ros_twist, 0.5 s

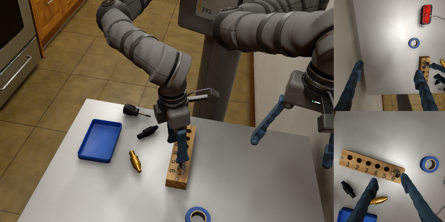R 569 95 115, -8 13 -99, 70 71 4, 56. L 589 340 281, 0 0 -100, 11 -99 0, 124. Camera 1099 304 759, -67 -31 -68, -48 88 7

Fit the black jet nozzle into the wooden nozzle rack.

right_twist: {linear: {x: -0.146, y: -0.157, z: -0.013}, angular: {x: -0.22, y: -0.31, z: 0.36}}
right_gripper: {position: 0.056}
left_twist: {linear: {x: 0.000, y: 0.000, z: 0.000}, angular: {x: 0.00, y: 0.00, z: 0.00}}
left_gripper: {position: 0.124}
